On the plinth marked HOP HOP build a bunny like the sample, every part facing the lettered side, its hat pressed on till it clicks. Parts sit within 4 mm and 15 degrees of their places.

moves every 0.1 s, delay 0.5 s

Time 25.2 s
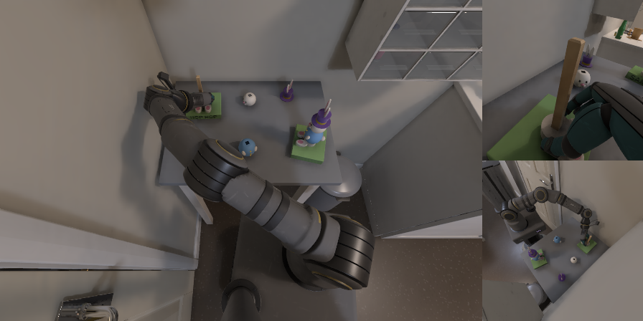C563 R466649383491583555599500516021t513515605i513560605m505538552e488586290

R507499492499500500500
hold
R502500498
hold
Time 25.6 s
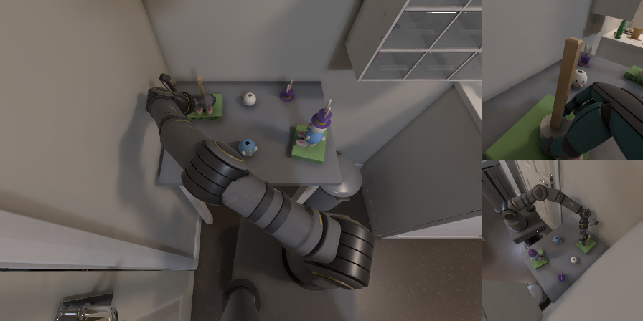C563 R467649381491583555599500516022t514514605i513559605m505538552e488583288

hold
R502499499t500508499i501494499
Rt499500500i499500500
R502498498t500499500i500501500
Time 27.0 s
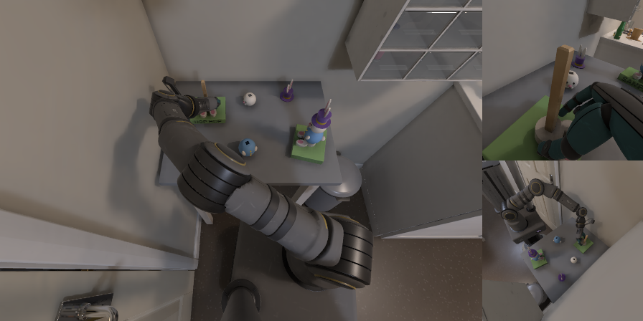C563 R471646376488584553598502519032t514508605i513567605m505537554e489578284

R534484478490483507500
R537488474490483506500m500500501
R540492469490483505500
R542496465490484504500
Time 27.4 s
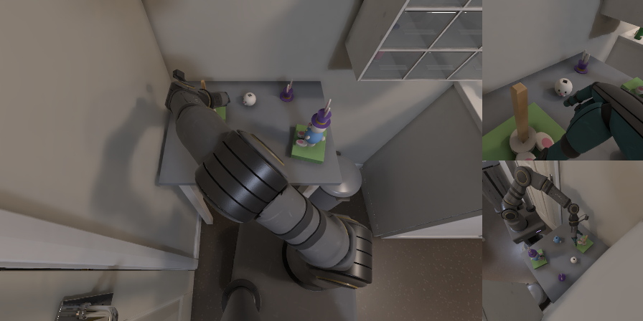C563 R478637370473586543593512535059t513491604i513587604m505537561e499561278

R544500462490485504500
R542504462491487503500
R538508463493489502500
R528513469494492501500
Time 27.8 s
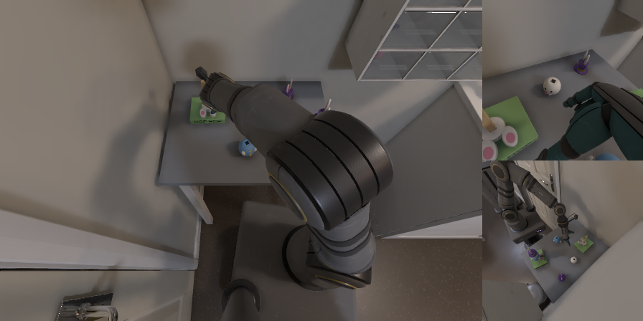C563 R490632361458587525582524552058t513490603i513585605m505536562e518547274

R519517476495495501500
R509514486497497500500
hold
hold
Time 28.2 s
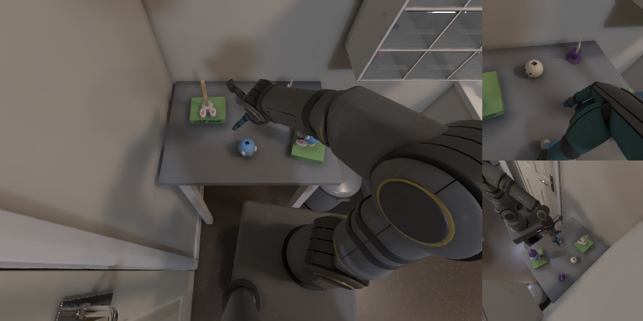C563 R504632347451587507570534563058t513490603i513585605m505536562e540542267

hold
hold
hold
R501500501
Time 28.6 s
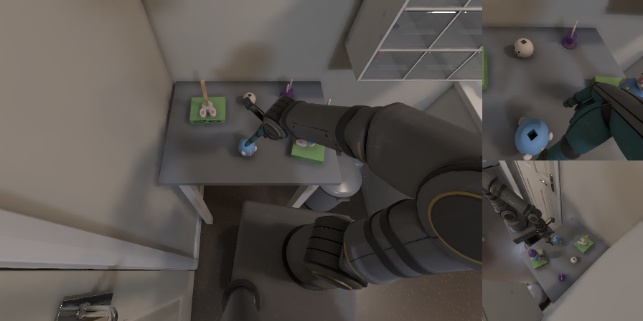C563 R511637338450587499565538566058t513490603i513585605m505536562e549542264

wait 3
Ri501504499m500500503
R501500501i502504499m499501517
Ri504504499m498519535
Ri504502500m498547538
Rm499546525
Rm500534508
Rm500516500
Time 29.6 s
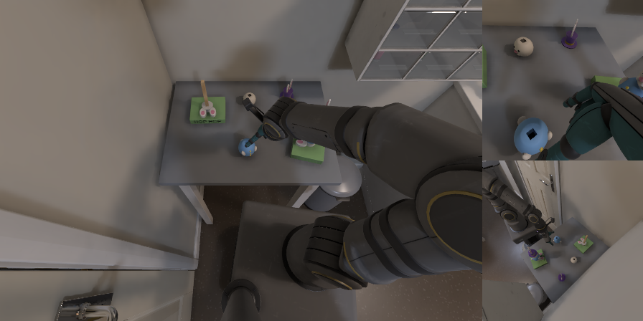C563 R511637338450587499565538566059t513490603i513585605m505536563e549542264

hold
hold
R495508501t500507501i500495501m500498499
R490517501500501500500t500509501i500492501m500492499
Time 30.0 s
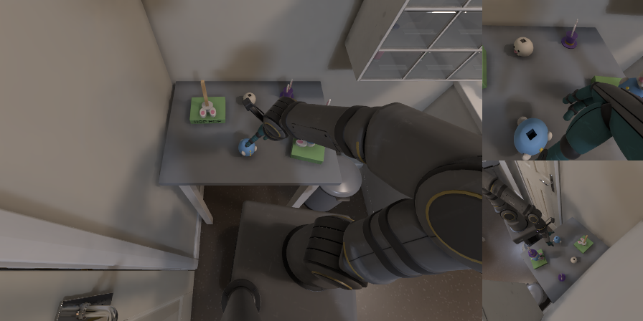C563 R511637339450587499565538566079t513490603i517589604m503573606e549542264

R485523502i500493501m500490500
R485524502500502501500t500505500i500495500m500495500
R487521502i500498500m500499500
R489518501t500508501i500495501m500498500
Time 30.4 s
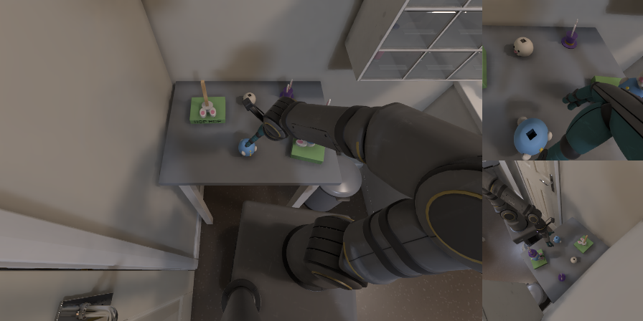C563 R511637339450587499565538566081t513490603i518589604m503589606e549542264

R492513501t499500500i500499500m500498500
R495509500t500499500
hold
R500502500
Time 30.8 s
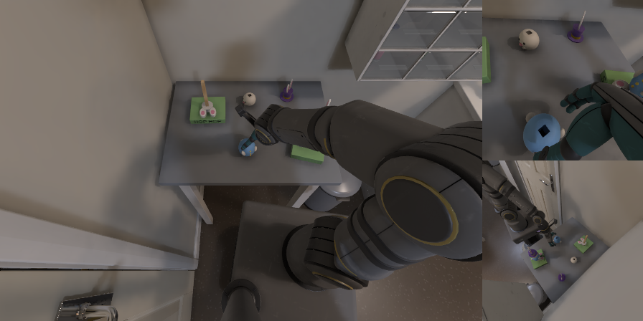C563 R506644339450587500566538565069t513499604i518581605m503580605e539542268

Rt500499500
hold
hold
R501499500499500500500t500502500i500498500m500497500
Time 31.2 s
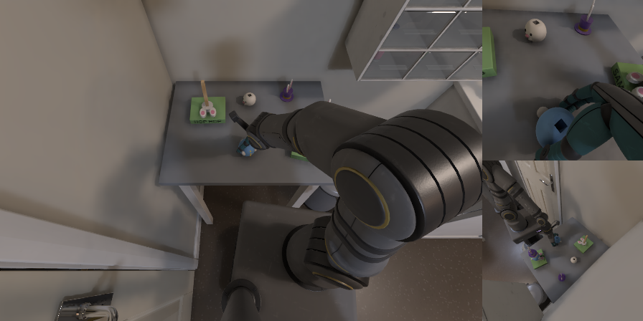C563 R503650339450587500566538565064t513502605i518578606m503579605e532543271

Rt500504500i500496500m500495500
Rt500504500i500495500m500495500
Rt500504500i500495500m500495500
Rt500504500i500495500m500495500
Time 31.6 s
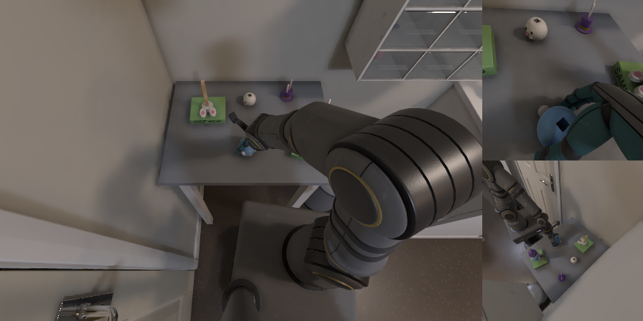C563 R503651339450586500566538565066t513500605i518578605m503579605e531543271

Rt500504500i500495500m500495500
R501500501t500504500i500495500m500495500
Rt500499500i500495500m500501500
Rt500502500i500499500m500499500
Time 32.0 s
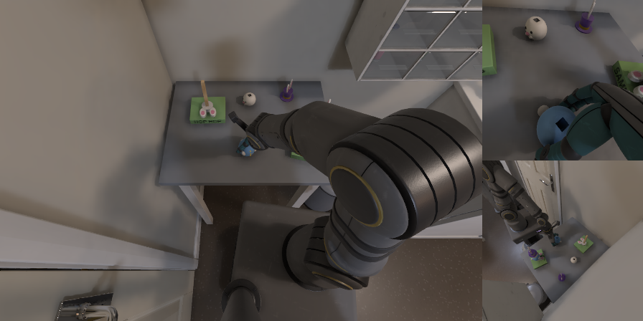C563 R503650339450586500566539564058t513503605i518574605m503574605e531543271

Rt500509500i500497500m500498500
Rt501515499i500494499m500495499
Rt501515499i500492499
R500499501t501515499i500491499m500494499
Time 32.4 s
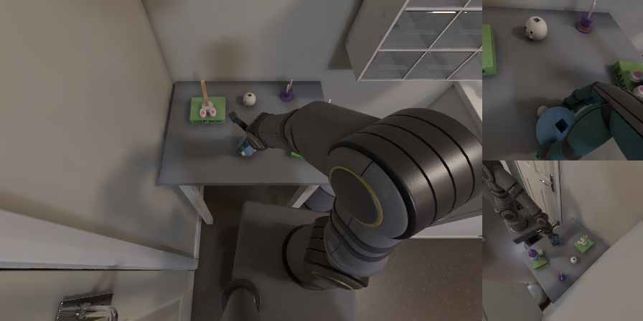C563 R503651339450587499566539564051t513506605i518569605m503570605e531543271

R496494505500501500500i499490499m500493499
R491487511500503500500t500514499
R485479519500504500500
R480474525500505500500
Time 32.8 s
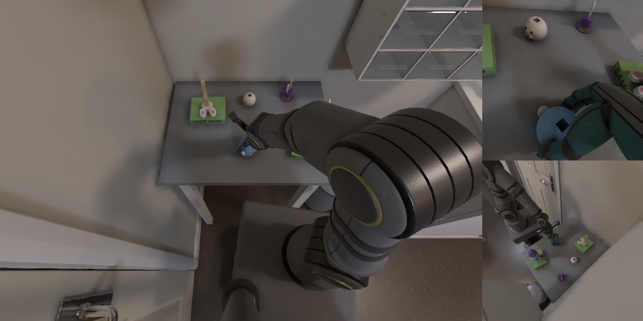C563 R503651339450587499566539564049t513508605i518568605m503570605e531543271

R475468530500507500500
R473463532500509500500
R474458533501511500500
R477455532501512500500e482506505
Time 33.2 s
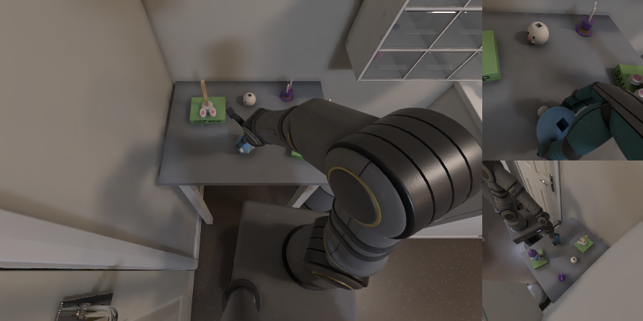C563 R500648342450587501568539563048t513508605i517568605m503569605e531543271

R479452530500512501500e481507506
R480451529500512501500
R478455531500512500500
R475461534501511500500
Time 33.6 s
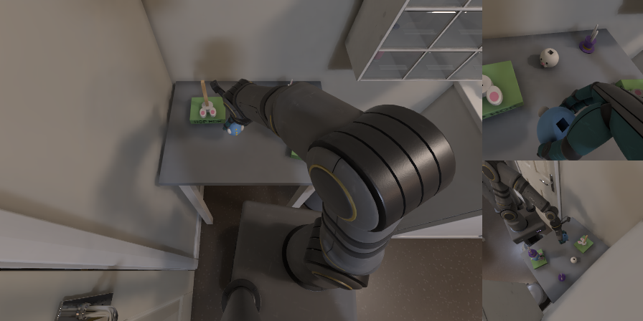C563 R491636352451587505573538556048t513508605i517568605m503569605e527544273

R472471535501508500500
R472480533501506501500
R476494527500504501500
R482504520
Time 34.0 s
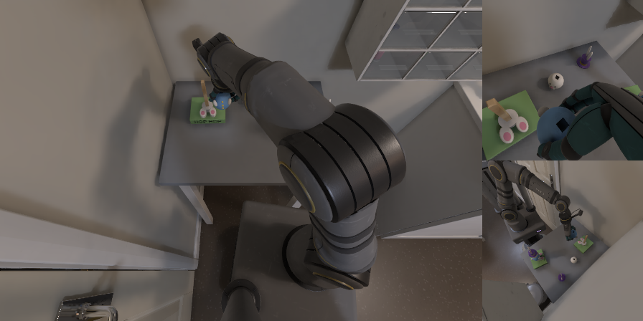C563 R483619363452587513581539545048t513508605i517568605m503569605e521547275

R490506511
hold
R500499501
hold
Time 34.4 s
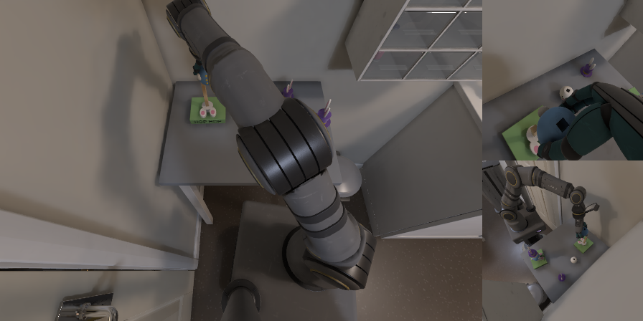C563 R473609375454587518585538536048t513508605i517568605m503569605e510555284

hold
R501503500502500499500
R501505500503500498500
R501507500503499498500
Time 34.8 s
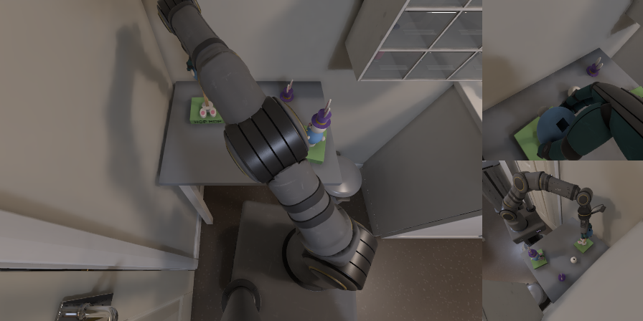C563 R470611379453587518585539535048t513508605i517568605m503569605e506560289

R501506501
R501506501
R501506500
R501506500
R501507500
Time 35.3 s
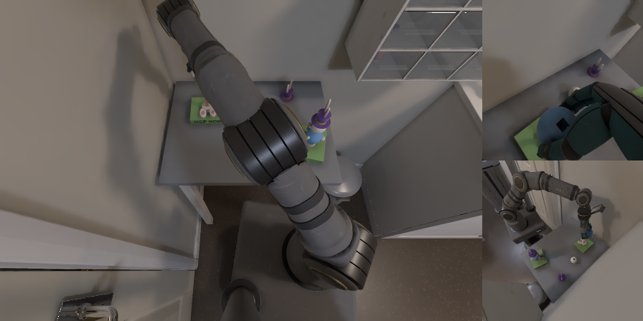C563 R469612379454587520586537536048t513508605i517568605m503569605e506560289

R501511500
R501516500
R501524500
R501531500
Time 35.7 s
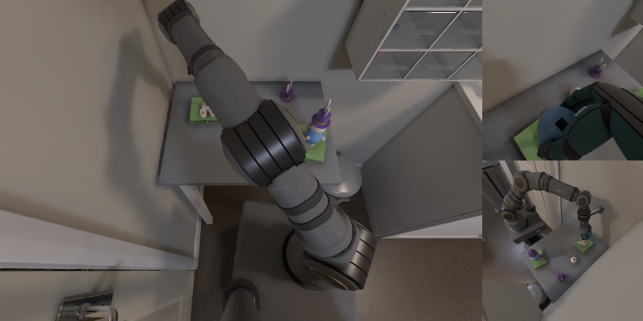C563 R469615379455587521586536537048t513508605i517567605m503569605e506560288

R501538500
R502539500t499514498i500492499m501495499
R502536500
R502530500
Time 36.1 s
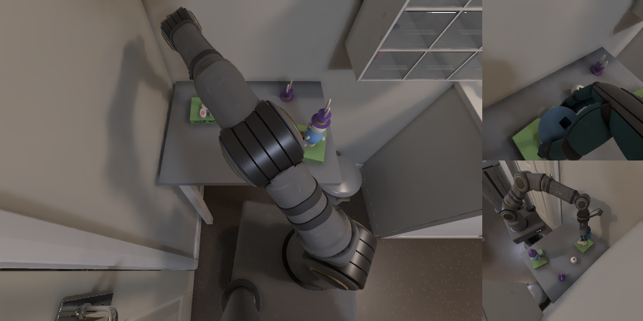C563 R469619379455587521586536537047t513508605i517567605m503568605e505561288

R502522500
R502515500
R502511501
hold
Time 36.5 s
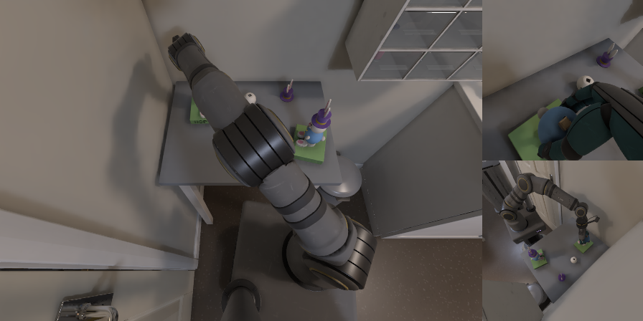C563 R469633379455587520586536537047t512508605i518567605m503568605e503563289

hold
hold
Rt500511500i499495500m500496500
R502500500t500504500i500498500m500499500
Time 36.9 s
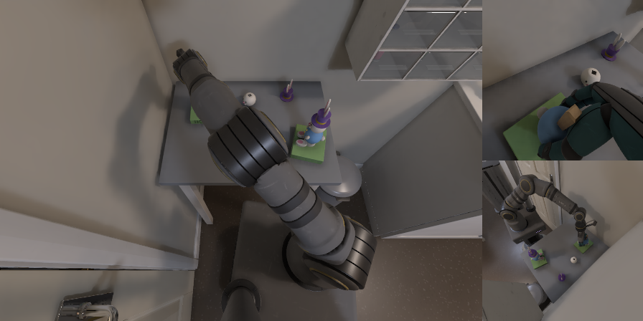C563 R469640379455587521586535537047t513508604i518567605m504568605e501566290

R502499500t500499500i500501500m500501500
R502498500i500501500m500502500
R503497501t499499500i500502500m500502500
R504495500499501500500t500499500i500502500m500503500
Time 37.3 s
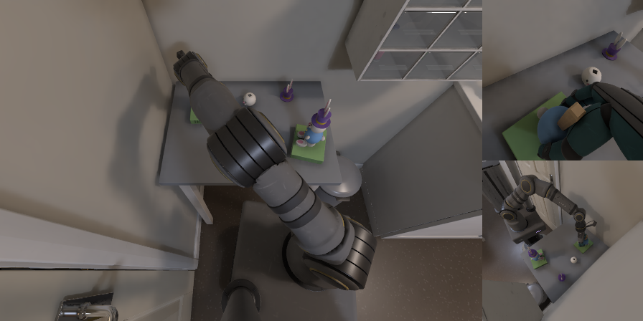C563 R469641379455587522586535537047t512508604i518567605m504568605e501566290

R508490496501502500500t500495500i500507500m500506500
R513484490502504498500t500490500i500512500m500511500
R523481483505507496500t500487499i500513500m500512500
R531482480507510494500t500493500i500509500m500509500
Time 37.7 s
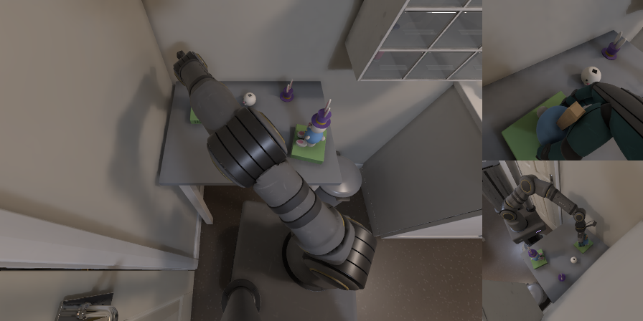C563 R470641379455587521586535537051t513505604i518568605m504570605e501566290

R538488485509512492500
R540494493509514491500
R541499501509515489500
R540503506509515489500
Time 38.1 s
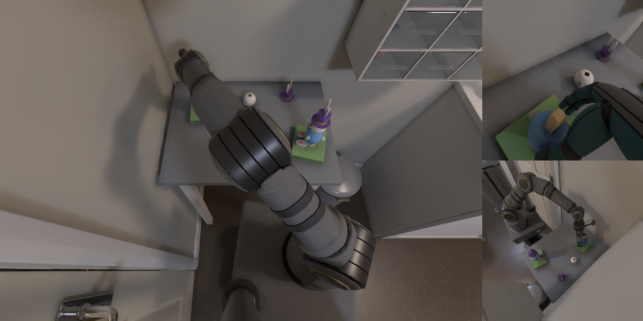C563 R473637377457587524587534535068t512498604i518578606m504578605e502563287

R540507510509515488500t500501500
R538511512509514489500
R532516514507512490500
R524518514506510492500
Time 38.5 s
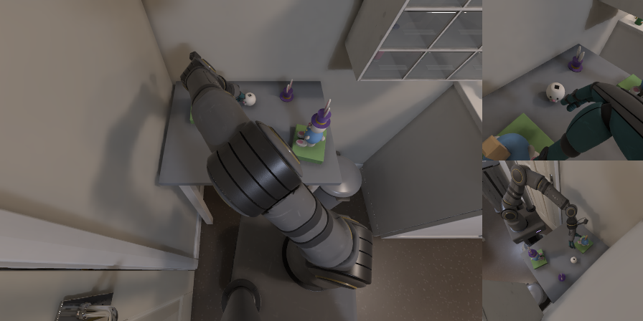C563 R486633373470587539594522524079t512493604i518585606m504585605e502558279

R514514511
R507507505502503497500
hold
hold
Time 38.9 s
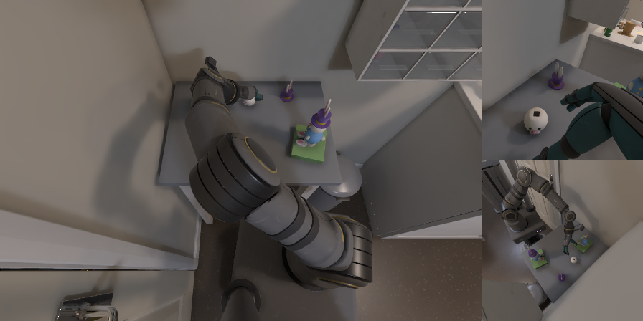C563 R500636377490585552599507508078t512494604i518585606m504585605e497563278

R500500500
R500501501t500503500i499498500m500497500
R500508506t500505500i499492500m500492500
R501515512t500505500i500491500m500495500
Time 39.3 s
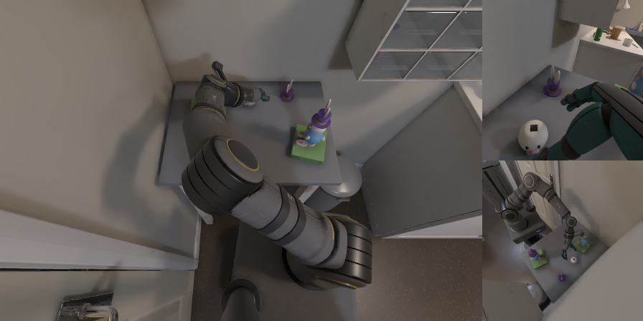C563 R506641380499583556600500501078t512494604i518585606m504585605e492570281

R501520516t500505500i500497500m500495500
R501521516501499501500t500505500i500497500m500496500
R501520514t500502500i500500499m500499500
R501516512t500507501i500495500m500498500
R501512509t500502500i500499500
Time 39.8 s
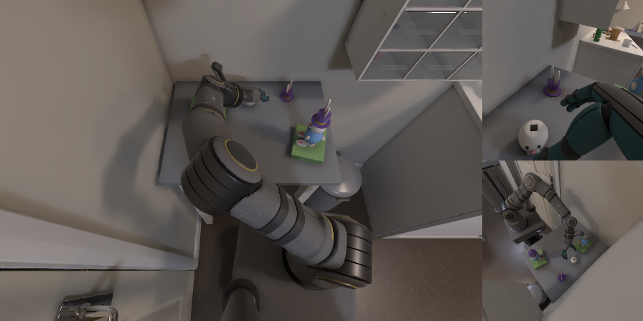C563 R505641381500582557600500501072t513497605i518581606m504581605e492571282

R500508506t500505500i500498500m500498500
Rt500499500i500501500
Rt500498500
hold
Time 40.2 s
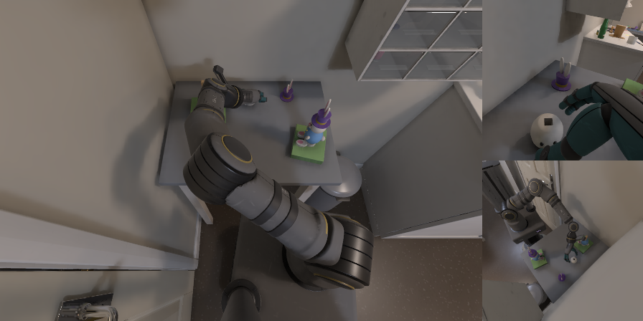C563 R505649386499582557600500502061t513502604i518575606m504576605e490577287

hold
hold
R501500500
hold
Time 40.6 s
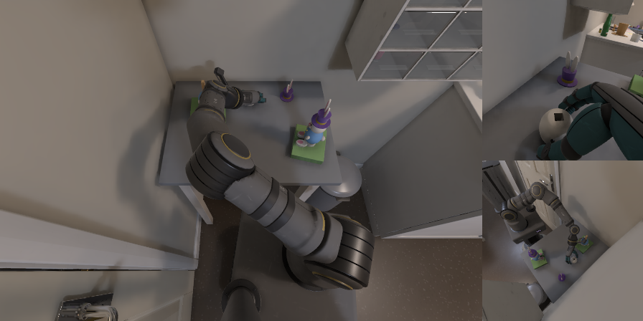C563 R505652389499582557600500502055t513506605i518573605m504575605e490580290

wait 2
Rt500503500i500496500m500495500
hold
Rt500503500i500496500m500495500
Rt500503500i500496500m500495500
Rt500503500i500496500m500495500
Rt500503500i500496500m500495500
Rt500503500i500495500m500495500
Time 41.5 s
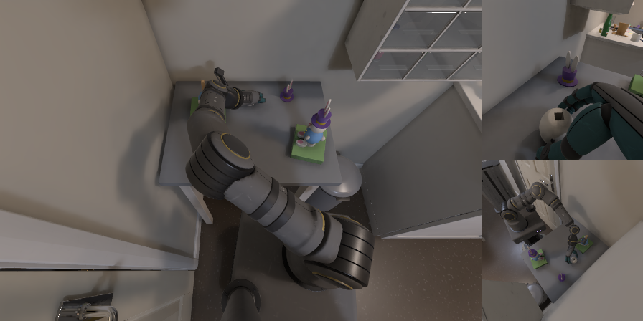C563 R505653389498582557600500502055t513505605i518572606m504572605e490580290

Rt500504500i500495500m500495500
Rt500499500i500494500m500499500
Rt500501500i500499500m500499500
Rt500507499i500497499m500498499
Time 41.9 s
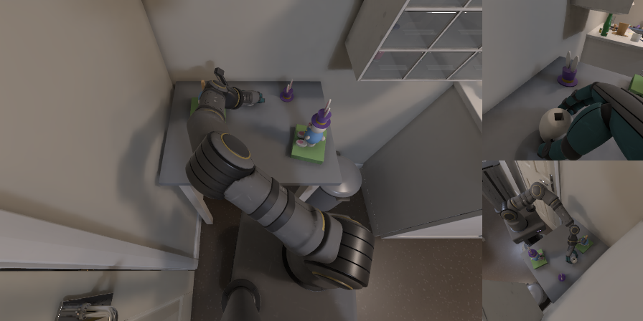C563 R505653389498582557600500502046t513508605i518568606m504566605e490580290

Rt501513499i500494499m500496499
Rt501515498i500492498m500495498
hold
R500495499500498500500t501515498i500490498m500493498
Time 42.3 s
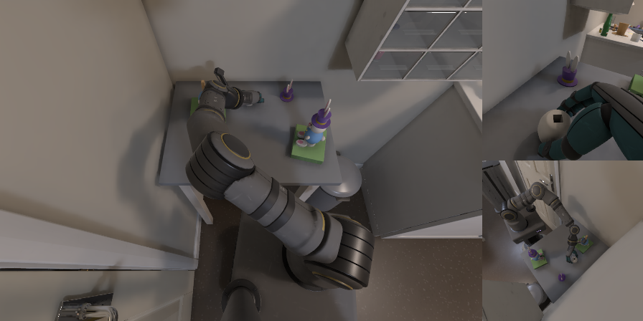C563 R505653389498582557600500502042t513508605i518563606m504563606e490580290

R497487499500493500500m500493499
R492477498500487500500
R488469497500483500500
R484464496500481500500
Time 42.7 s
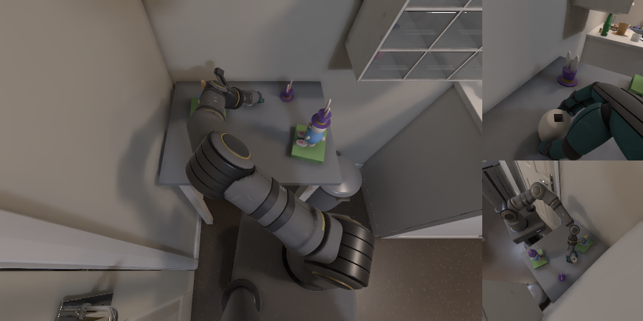C563 R505653389498582557600500502039t513511605i518563605m504563605e490580290

R483462496500480500500
R483463496500480500500
R482465495500479500500
R482467495500479500500
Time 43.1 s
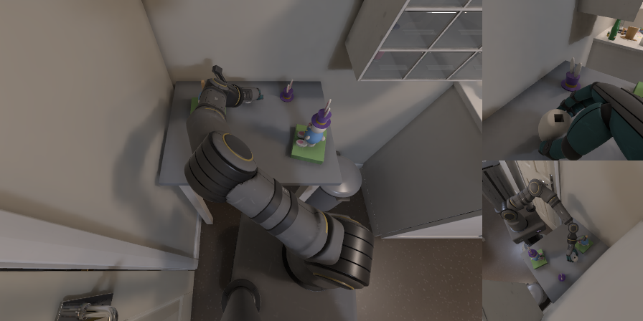C563 R503647388493582557599500512039t513511605i518562605m504562605e491577288

R482468495500479500500
R481468495500480500500
R481469495500480500500
R478469494500479500500
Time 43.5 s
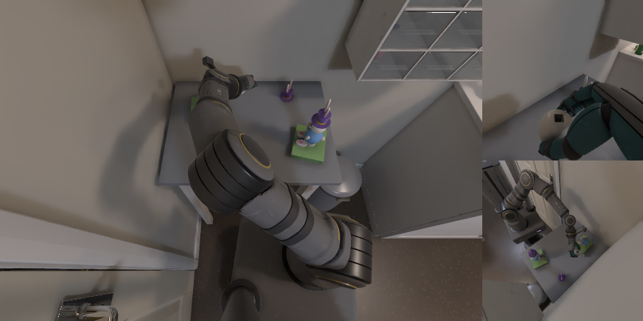C563 R496634387479582553593500536039t513511605i518562605m504562606e495566281

R476470493500479501500
R471473492500479501500
R468478491500480500500
R469488491500482500500
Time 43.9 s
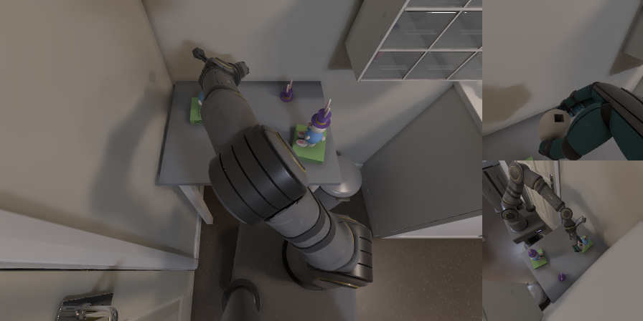C563 R489623384466582546581500559039t513511605i518562605m504562606e503557276

R474500492500485500500
R483508495499489501500
hold
hold
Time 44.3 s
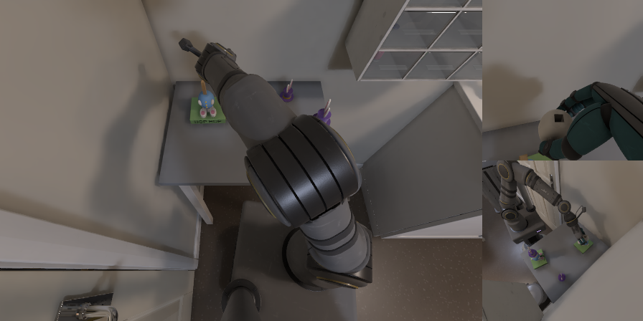C563 R478613381455582536563500578039t513511605i518562605m504562606e513550274

R501500499
hold
hold
R502503502500498498500
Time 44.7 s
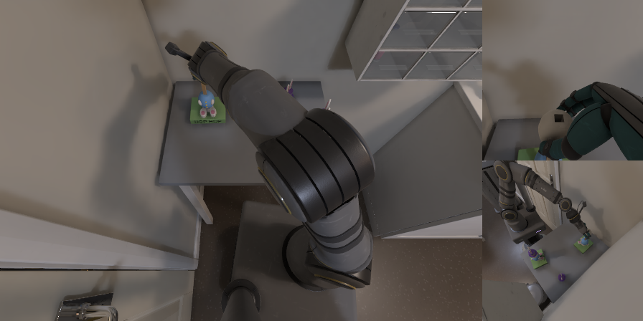C563 R469613378450582527548500588039t513511605i518562605m504562606e516549275

R502506504500496497500
R502508504
R502507502
R502506500
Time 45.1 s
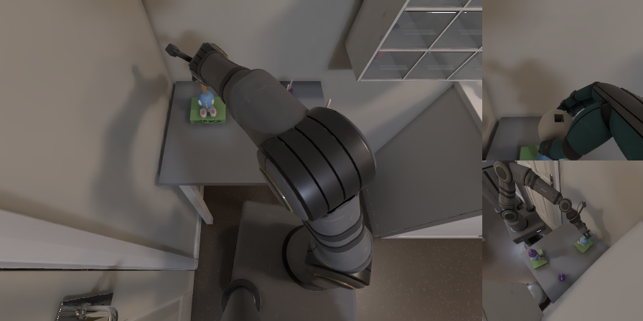C563 R469613378450582526547501588039t513511605i518562605m504562606e516549276

R502506500
R501506501
R501506501
R501504500
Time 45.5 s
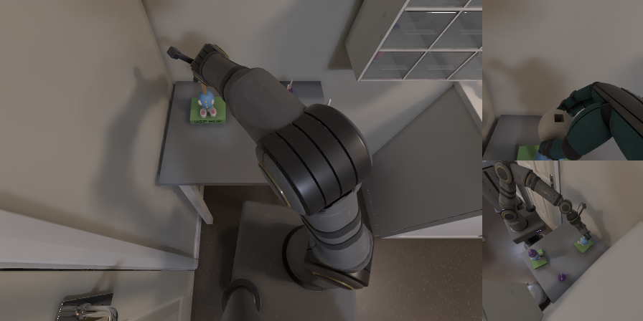C563 R469615379451584525544500590039t513511605i518562605m504562606e516549277

hold
hold
hold
R501509501
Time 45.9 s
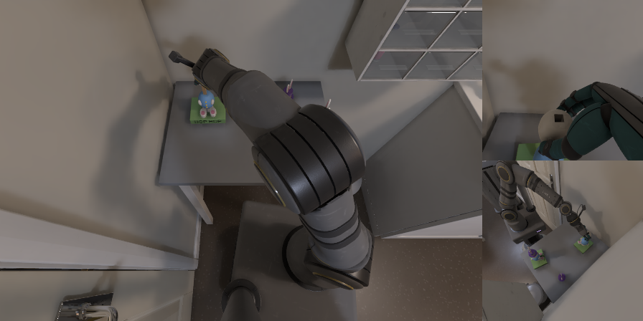C563 R469618379451584525544499590039t513511605i518562605m504562606e515550277

R501518501
R502524500
R501523500
R501519500
R501514500
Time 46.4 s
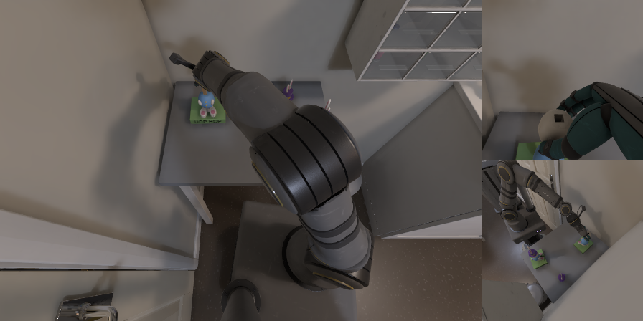C563 R469618379451584525544499590039t513511605i518562605m504562606e514550277

R501507500
hold
hold
Rt500511499i499493499m501495499
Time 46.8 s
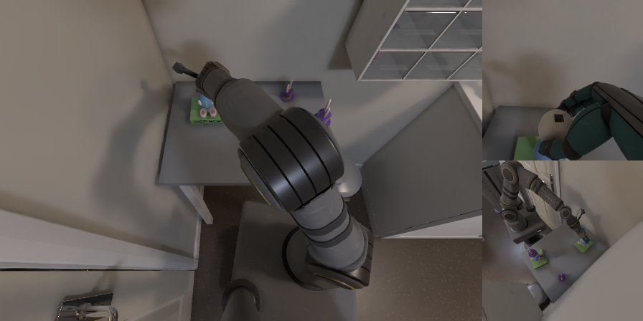C563 R469626379451584525544499590039t513511605i518562605m503562606e511552279

R502499500t500504500i499498500m500498500
Rt500499500i500501500m500501500
R502498500t500499500i500501500
R502498500t500499500i500502500m500502500
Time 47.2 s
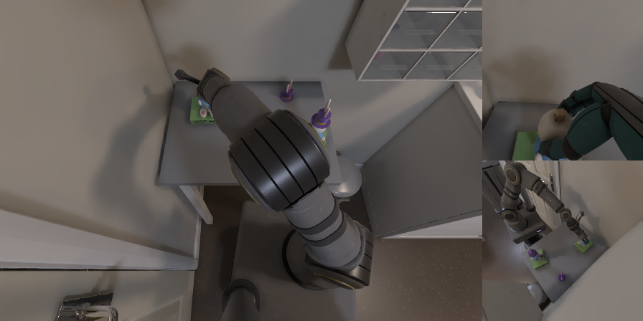C563 R469629379451584525544499590039t513511605i518562605m504562606e508554279

R504496500t500498500i500502500m500503500
R510489498500499500500t500495500i500507500m500507500
R518482498t500490500i500512500m500513500
R532479501499498500500i500512500m500512500
R543480507498497500500t500496500
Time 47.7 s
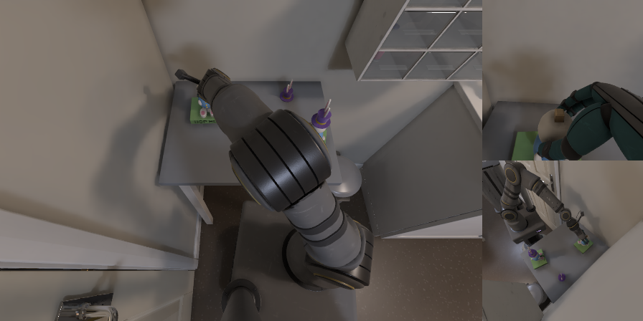C563 R470629379451584525544499590043t513509605i518564605m504563606e509554279

R552485514496495500500
R555489520496494499500
R556496525496493499500
R557501529496493499500e535504525
